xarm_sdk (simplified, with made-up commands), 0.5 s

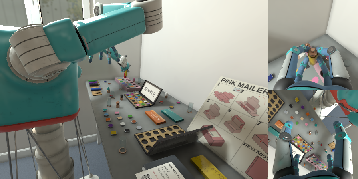R 289 27 307, 0 0 -100, 0 100 0, 126, tips 0 -73 123, 72 0 123, 0 72 123, -72 0 123. L 668 557 141, 54 70 -47, 78 -20 59, 29, tips 0 18 122, 20 0 122, 0 -24 123, -22 0 123. Base. Camera 75 -666 402, 46 82 -33, 88 -48 4
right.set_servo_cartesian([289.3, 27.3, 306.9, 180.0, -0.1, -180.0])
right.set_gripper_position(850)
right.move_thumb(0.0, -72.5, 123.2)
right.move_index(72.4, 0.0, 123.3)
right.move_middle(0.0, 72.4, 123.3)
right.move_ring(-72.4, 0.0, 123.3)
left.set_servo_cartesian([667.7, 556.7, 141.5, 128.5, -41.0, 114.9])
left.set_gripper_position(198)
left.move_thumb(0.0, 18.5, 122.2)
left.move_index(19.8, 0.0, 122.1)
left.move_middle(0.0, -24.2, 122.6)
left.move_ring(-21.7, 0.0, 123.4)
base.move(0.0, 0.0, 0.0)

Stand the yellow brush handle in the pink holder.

right.set_servo_cartesian([288.7, 27.1, 306.3, 180.0, -0.1, -180.0])
left.set_servo_cartesian([681.9, 565.8, 120.1, 122.9, -40.6, 120.9])
left.set_gripper_position(97)
left.move_thumb(0.0, 6.5, 116.4)
left.move_index(1.1, 0.0, 112.6)
left.move_middle(-1.5, -3.2, 112.6)
left.move_ring(1.3, 0.0, 111.4)
base.move(-0.2, 0.0, 0.0)
